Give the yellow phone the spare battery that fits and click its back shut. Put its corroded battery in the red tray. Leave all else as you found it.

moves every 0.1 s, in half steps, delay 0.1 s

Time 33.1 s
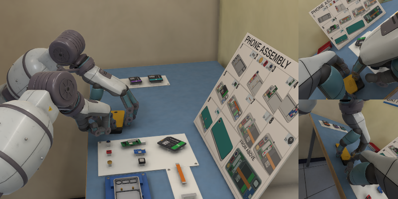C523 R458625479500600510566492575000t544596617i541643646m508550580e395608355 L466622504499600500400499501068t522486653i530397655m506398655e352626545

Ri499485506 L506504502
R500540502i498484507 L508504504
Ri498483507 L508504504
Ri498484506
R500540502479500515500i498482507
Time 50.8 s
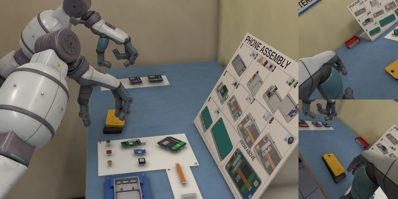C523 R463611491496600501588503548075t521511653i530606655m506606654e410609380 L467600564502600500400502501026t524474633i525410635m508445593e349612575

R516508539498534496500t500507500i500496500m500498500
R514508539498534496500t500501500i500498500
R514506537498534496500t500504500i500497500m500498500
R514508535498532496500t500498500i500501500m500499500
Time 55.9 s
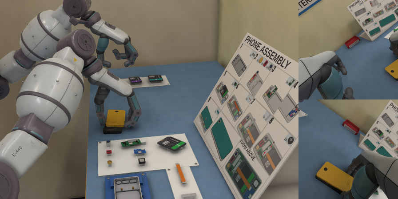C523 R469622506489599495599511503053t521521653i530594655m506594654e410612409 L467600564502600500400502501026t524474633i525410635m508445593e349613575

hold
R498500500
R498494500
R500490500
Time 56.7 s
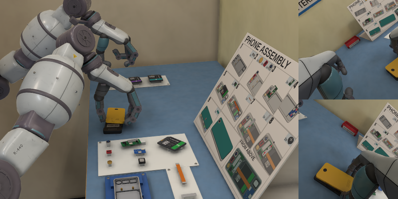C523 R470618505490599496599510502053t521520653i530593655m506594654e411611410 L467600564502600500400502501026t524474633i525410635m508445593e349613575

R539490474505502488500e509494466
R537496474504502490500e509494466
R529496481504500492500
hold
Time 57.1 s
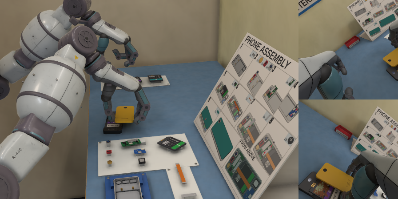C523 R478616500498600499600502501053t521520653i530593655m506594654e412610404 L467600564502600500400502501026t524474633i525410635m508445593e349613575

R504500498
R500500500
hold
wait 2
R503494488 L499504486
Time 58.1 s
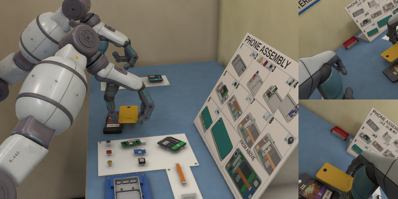C523 R481612491499600500600501502053t521520653i530593655m506594654e415607392 L467603555502600500400502501026t524474633i525410635m508445593e350615570

R530478405e508476416 L502526406
R528482409e497486426 L500528404
R524484419t501506500e495486434 L500526404
R519486437 L500526404500498500500
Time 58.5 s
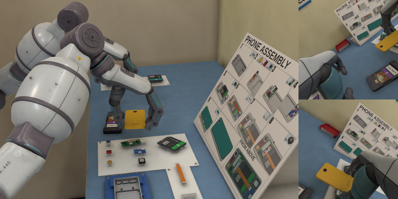C523 R487608474499600500600501501053t521520653i530593655m506594654e416604379 L467607538502600500400502501026t524474633i525410635m508445593e351619563

R514492459 L500528408
R507496482 L501534422
L500538444
L501536470
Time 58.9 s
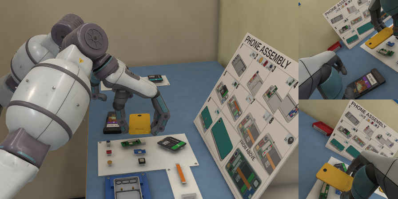C523 R490606464499600500600501502053t521520653i530593655m506594654e415602372 L467614518502600500400502500026t524474633i525410635m508445593e352624552

L500530490
L500518500
hold
L500502500
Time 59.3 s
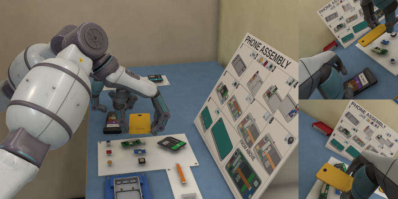C523 R490606464499600500600501502053t521520653i530593655m506594654e415602372 L467620514502600500400502500026t524474633i525410635m508445593e349625550

hold
L500502500
L500512498
L498526494
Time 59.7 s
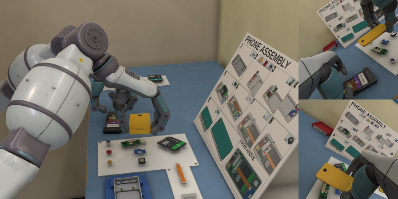C523 R490606464499600500600501502053t521520653i530593655m506594654e415602372 L467620514502600500400502500026t524474633i525410635m508445593e348625549

L498530494
L500526498
L500516500
hold
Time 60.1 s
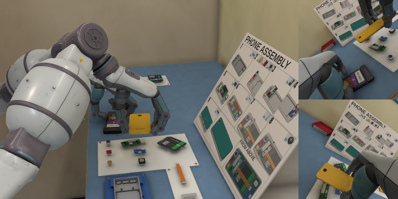C523 R490606464499600500600501502053t521520653i530593655m506594654e415602372 L467626513502600500400502500026t524474633i525410635m508445593e345626549

hold
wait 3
L500498500
hold
hold
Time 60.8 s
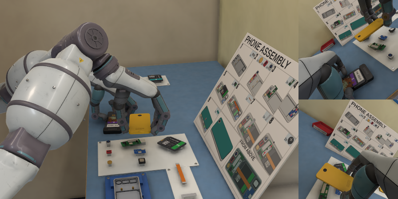C523 R490606464499600500600501502053t521520653i530593655m506594654e415602372 L467626513502600500400502500026t524474633i525410635m508445593e345626549

hold
L500502500
L500506498
L500508498
L500508500
L500506500
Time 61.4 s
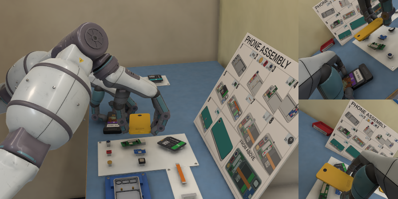C523 R490606464499600500600501502053t521520653i530593655m506594654e415602372 L467627513502600500400502500026t524474633i525410635m508445593e344626548

hold
Lt500498500
Lt500495500
hold
hold
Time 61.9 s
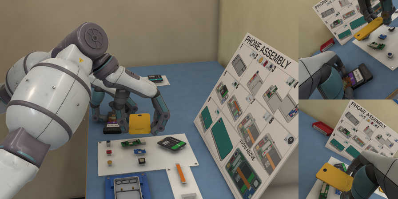C523 R490606464499600500600501502053t521520653i530593655m506594654e415602372 L467628513502600500400502500024t524472633i525410635m508445593e344626548

Lt500499499i500503499m500500499
Li501504499m500500497
Rt502507499m500499500 Lm500501496
Lt501498500m500500496
Lm500500497
Lm500500498
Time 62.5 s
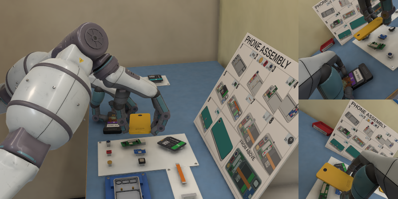C523 R490606464499600500600501502052t522521653i530593655m506594654e415602372 L467628513502600500400502500024t524472633i525410635m508446589e344626548

hold
L500502500t500498500m500500499
Lt500499500i500501500m500499500
L500500500t500501500i500499500m500500501
L500498500m500500501
L500494500
L498492500t500501500i500501500m500500501
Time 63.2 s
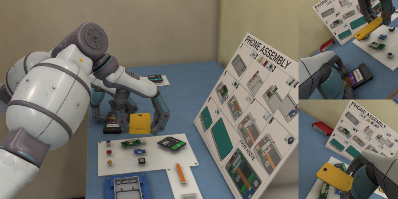C523 R490606464499600500600501502052t522521653i530593655m506594654e415602372 L467627513502600500400502500025t524472633i525409635m508446588e344626548

Rt500506499 L498492500m500500503
L498496500m500500504
L498500500
L498504500m500500502
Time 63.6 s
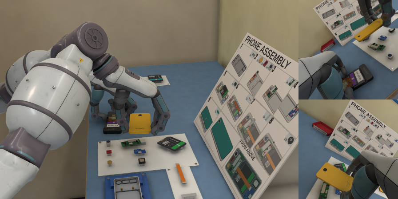C523 R490606464499600500600501502053t522520653i530593655m506594654e415602372 L466626513502600500400502500025t524473633i525410635m508446591e345626549

L498506500
Lm500500501
L500502500
hold
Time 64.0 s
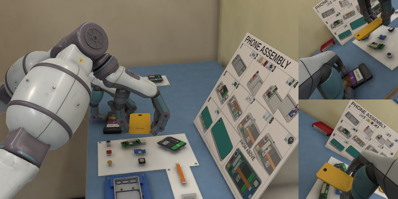C523 R490606464499600500600501502053t522520653i530593655m506594654e415602372 L466627513502600500400502500025t524473633i525410635m508446593e344626549

hold
L502500500t500499500i500501500
Lt500497500i500503500m500500498
L502504500t500499500i500501500m500500501
L500506500t500498500i500502500m500500499
Li500502500m500500501
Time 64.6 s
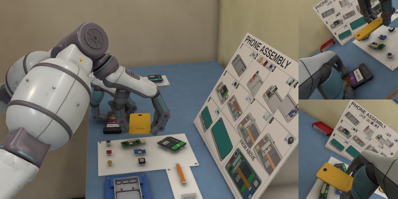C523 R490606464499600500600501502053t522520653i530593655m506594654e415602372 L466628513502600500400502500022t524471633i525412635m508446592e344626548

Lt500496500i500500501
L500502500t500501500
Lt500498499i500503499m500500499
Lm500500497
Lt500497499m500500496
Rt499506500 Lt500497500m500500496
Lm500500497
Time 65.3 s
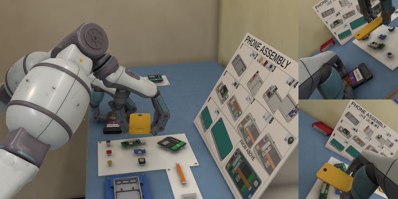C523 R490606464499600500600501502053t522520653i530593655m506594654e415602372 L466628513502600500400502500021t524471633i525413635m508446590e344626549

Li500503500m500500498
hold
hold
L500496500
L500492500
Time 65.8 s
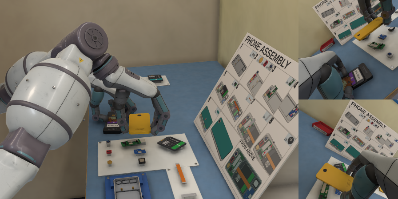C523 R490606464499600500600501502053t521520653i530593655m506594654e415602372 L466628513502600500400502500021t524471633i525413635m508446587e344626548

L500488500t501496499i501504499m500500499
L500484500
L500480500t501495498i501505498m500500498
L500478500t500494498i501506498m500500498
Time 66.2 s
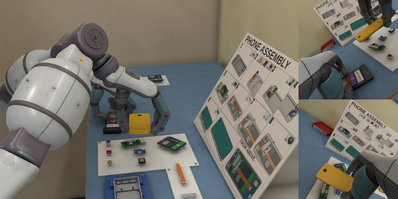C523 R490606464499600500600501502053t521520653i530593655m506594654e415602372 L466625513502600500400502500021t524470633i525413635m508446586e345626549

L500486500m500500497
Lt500493498i501507497
Rt502507499 Lt500492498i501508497m500499497
hold
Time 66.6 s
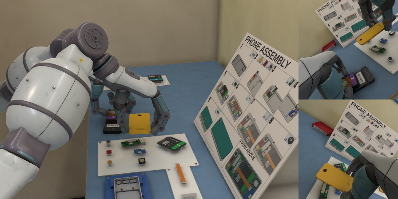C523 R490606464499600500600501502053t521520653i530593655m506594654e415602372 L466622513502600500400502500020t524470633i526413635m509446583e347626549

L502498500
L508486502500504500500t501491497i501509497m500500498
L516472503500506500500
L532454509500512500500
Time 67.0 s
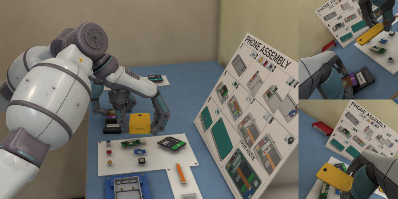C523 R490606464499600500600501502052t522521653i530593655m506594654e415602372 L467621513502600500400502501021t524470634i525413635m509445581e348625549

L551442512500516500500
L575446517500520500500
L591464520498522502500
L599482524498520500500
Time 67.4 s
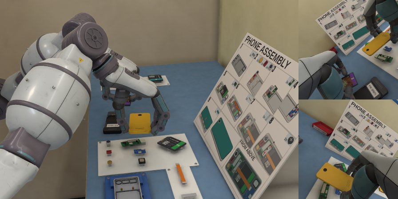C523 R490606464499600500600501501052t522521653i530593655m506594654e415602372 L480610516502600500401502515021t525470634i525413635m509445580e369618555

L601494526500520498500m500499499
L601498526500520498500e572464505
L601498526498518498500e574462499
L601500524500518498500e572458499
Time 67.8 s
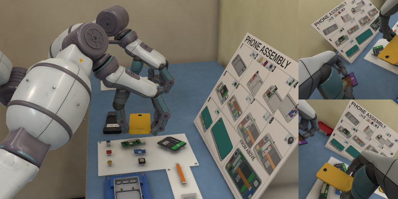C523 R490606464499600500600501501052t522521653i530593655m506594654e415602372 L499608521501600500404501528021t525470634i525413635m509444579e381612556

L603502524500520498500
L603502524500520498500
L601502524500520498500
L601500524500518498500
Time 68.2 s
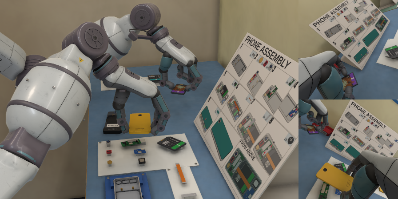C523 R490606464499600500600501501052t522521653i530593655m506594654e415602372 L521608526501600499409501542021t525470634i525413635m509444579e398601556

L603500524500518498500
L603502522500520498500
L601502522500520498500
L593502520500516496500
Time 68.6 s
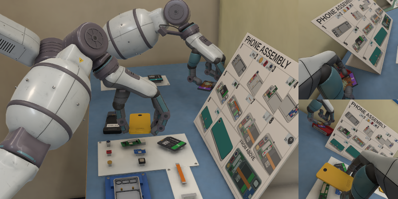C523 R490606464499600500600501501052t522521653i530593655m506594654e415602372 L543608531500600499416501555021t525470634i525414635m509444579e416585553

L585502518500514496500
L565502513502512498500
Rt500506499 L546500508502508498500
L524504503502504498500
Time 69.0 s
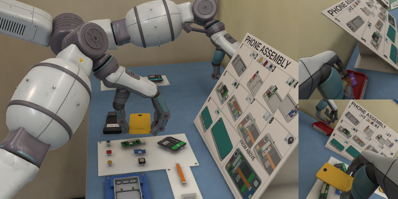C523 R490606464499600500600501501052t522521653i530593655m506594654e415602372 L561608535500600498423501564021t525470634i525414635m509444579e433564547

L508502502
R498500500
hold
hold
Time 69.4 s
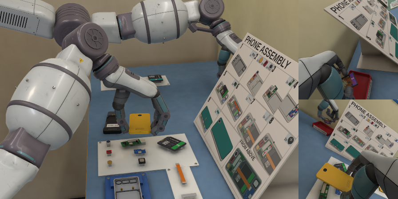C523 R490606464499600500600501502053t521520653i530593655m506594654e415602372 L565608536501600499424501565021t525470634i525414635m509444579e436559545

hold
L502506500502504498500
L504512500504508494500
L504520500508512492500
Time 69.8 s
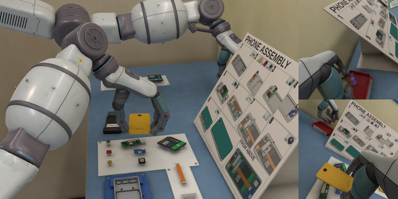C523 R490606464499600500600501502053t521520653i530593655m506594654e415602372 L565609536502600500425501566021t525470634i525414635m509444579e436559545

L506528502510514492500
L506530502510514492500
L506530502508514492500
L502536502
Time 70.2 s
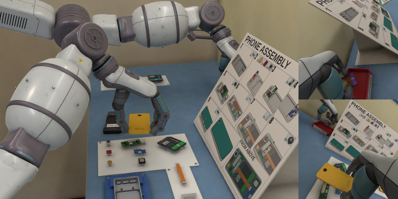C523 R490606464499600500600501501053t521520653i530593655m506594654e415602372 L566614536508600505432502573021t525470634i525414635m509444579e436559543

L502540500
L500540500
L500534498
L500526498
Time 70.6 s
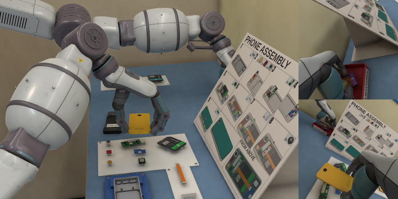C523 R490606464499600500600501502053t521520653i530593655m506594654e415602372 L567623537510599506435502576021t525470634i525414635m509444579e437558541

L500520500
L500512502
hold
hold
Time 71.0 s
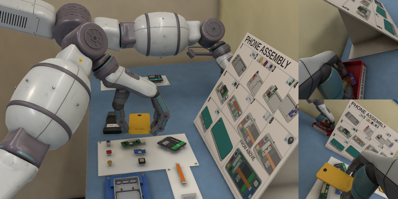C523 R490606464499600500600501502053t521520653i530593655m506594654e415602372 L567627537510599506435502576021t525470634i525413635m509444579e438558540

hold
hold
L500502500t500493498i501507498
Lt500498499i500502499
Lt500501500i500499500
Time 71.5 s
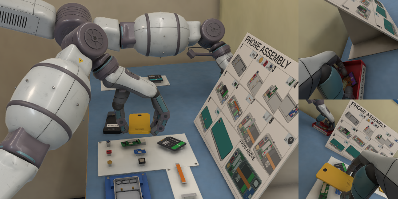C523 R490606464499600500600501502053t521520653i530593655m506594654e415602372 L567627537510599506435502576021t525470634i525413635m509444579e438558540

hold
Lt500502500i500499500
Lt500502500i500497500m500501503
Li500498500m500502508
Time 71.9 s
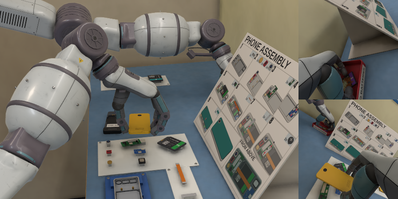C523 R490606464499600500600501502053t521520653i530593655m506594654e415602372 L567627537510599506435502576023t524471634i525413635m509444579e438558540

Lm500502509
Lm500501509
Lm500500506
Lm500499504
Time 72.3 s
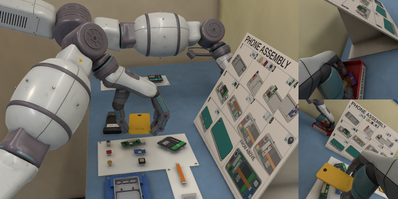C523 R490606464499600500600501502053t521520653i530593655m506594654e415602372 L567627537510599506435502576024t524473633i525411635m509446589e438558540

hold
Lm500500501
L500498500m500500501
L500486500
L500472500
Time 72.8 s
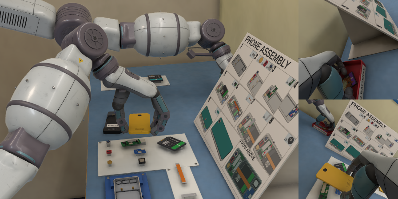C523 R490606464499600500600501502053t521520653i530593655m506594654e415602372 L567627537510599506435502576024t524473633i525411635m509446592e438558540

L500454502
L494440504t500501500i500499500
L479434515500492500500
R500500500 L459440528498484500500
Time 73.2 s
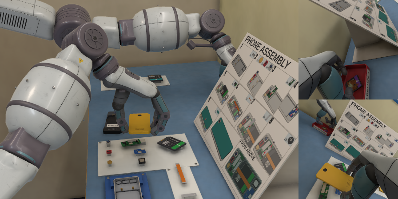C523 R490606464499600500600501502053t521520653i530593655m506594654e415602372 L566616537510599507434502575025t524473633i525410635m508445593e434563545

L440456543496478502500
L426472555496472502500
L417490562496470502500
L413498562494470502500
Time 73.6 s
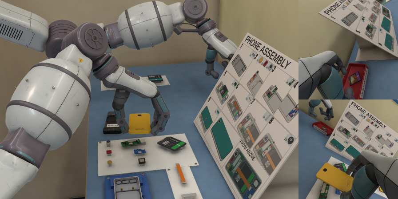C523 R490606464499600500600501502053t521520653i530593655m506594654e415602372 L555607545509599507423502564026t524474633i525410635m508445593e423575555

L413502562494470502500
L413504562496470502500
L413504562496470502500
L413504562496470502500
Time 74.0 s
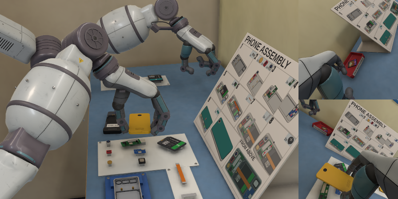C523 R490606464499600500600501502053t521520653i530593655m506594654e415602371 L534607560507600505410504543026t524474633i525410635m508445593e400592568

L415504562496470502500
L415502562496472502500
L413502562496472502500
L413504562496470502500
